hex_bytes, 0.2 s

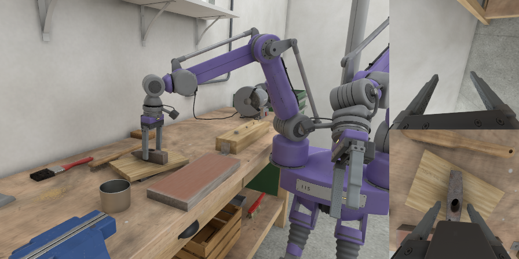R -148 327 882, -5 100 3, 46 0 89, 66. L 267 255 417, -31 73 -61, 16 67 72, 80. Camera 389, 0 26 96, 100 -1 0

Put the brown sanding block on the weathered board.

8018017E08008008002DB800800800800800800013
